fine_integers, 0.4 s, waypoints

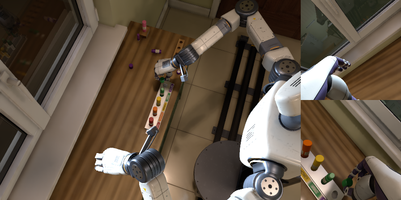R 544 -195 861, 1 0 -100, 95 32 1, 8, tips 15 29 124, 16 61 126, 6 44 67, -9 40 59, -21 40 53. L 539 307 1172, 0 0 -100, -100 0 0, 96, tips 15 12 123, 21 -106 124, 4 -106 125, -13 -107 122, -28 -104 102. Base. Camera 380 467 2144, 13 -38 -92, -94 -33 1
54351,-19513,86083,18226,25458,124,823,1508,2917,12424,1553,6084,12553,625,4398,6733,-943,4013,5899,-2080,3978,5340,53867,30676,117161,22222,-22204,-8,9600,1510,1199,12309,2107,-10567,12423,400,-10621,12530,-1252,-10689,12155,-2813,-10439,10221,0,0,0

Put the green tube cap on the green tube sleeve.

52630,-15251,87130,17992,25611,145,0,1664,4280,12001,1773,4777,12051,627,4400,6340,-1043,4113,5706,-2094,4079,5181,53883,30657,117119,22220,-22203,-5,9600,1510,1198,12309,2107,-10566,12423,400,-10620,12530,-1252,-10689,12155,-2813,-10439,10221,-1,8,0
